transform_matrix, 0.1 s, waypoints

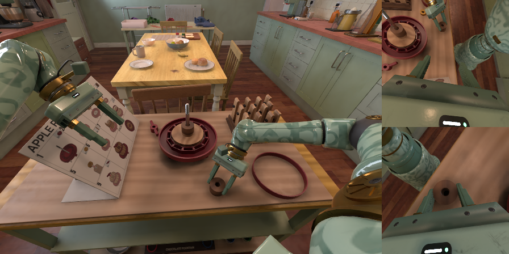R 360 -281 39, -16 63 -76, 97 25 0, 52. L 547 -44 281, -46 -45 -76, -70 71 0, 71. Base. Head -34 41. Camera 179 -47 560, 62 -42 -66, -56 -83 0
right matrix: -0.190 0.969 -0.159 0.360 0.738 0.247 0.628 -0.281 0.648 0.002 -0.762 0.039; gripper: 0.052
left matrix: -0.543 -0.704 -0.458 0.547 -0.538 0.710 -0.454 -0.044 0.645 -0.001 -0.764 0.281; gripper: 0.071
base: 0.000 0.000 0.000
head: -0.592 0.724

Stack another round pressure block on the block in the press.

right matrix: -0.186 0.970 -0.157 0.360 0.740 0.244 0.627 -0.281 0.647 0.001 -0.763 0.053; gripper: 0.042
left matrix: -0.545 -0.701 -0.460 0.547 -0.528 0.713 -0.461 -0.044 0.651 -0.008 -0.759 0.280
head: -0.587 0.725
